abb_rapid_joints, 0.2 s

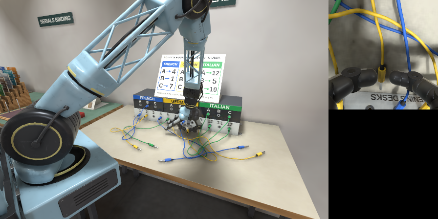R joints 28 46 36 110 -33 24 -94, 724 51 25, 16 20 -97, -51 85 9, 16, tips 0 -21 158, 30 124 157, 0 19 160, -30 122 159. Torso joints 477. Base. Camera 5 -466 501, 66 66 -36, 70 -72 -2
MoveAbsJ [28.1,46.1,35.7,110.5,-33.0,23.6,-94.0], vmax, fine, tool0;
g_MoveTo 15.9;
Set_thumb [0.0,-20.5,157.8];
Set_index [30.3,124.5,157.2];
Set_middle [0.0,18.7,160.5];
Set_ring [-30.3,122.4,159.1];
Set_torso [476.8];
Set_base [0.0,0.0,0.0];

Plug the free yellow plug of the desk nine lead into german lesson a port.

MoveAbsJ [27.2,47.0,34.4,110.6,-33.9,22.1,-93.4], vmax, fine, tool0;
g_MoveTo 15.8;
Set_thumb [0.0,-20.9,157.8];
Set_index [30.3,124.3,157.2];
Set_middle [0.0,19.4,160.2];
Set_ring [-30.3,125.7,155.9];
